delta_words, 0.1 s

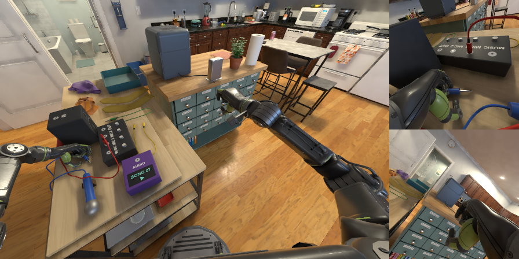R 112 338 487, -29 77 57, -35 -64 69, 16, tips 17 25 106, 17 69 108, 6 43 74, -10 40 66, -21 39 60. L -533 563 337, 36 93 -8, -21 0 -98, 18, tips 17 -24 106, 17 -70 107, 6 -44 74, -10 -40 66, -22 -39 59. Base. Camera 577, 0 72 70, 100 0 0

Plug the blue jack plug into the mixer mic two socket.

R right 0t500500500i500501500m500500500r500500500l500500500 L right 0 open 1t500499500i500500500m500500501r500500500l500500500 B500500500
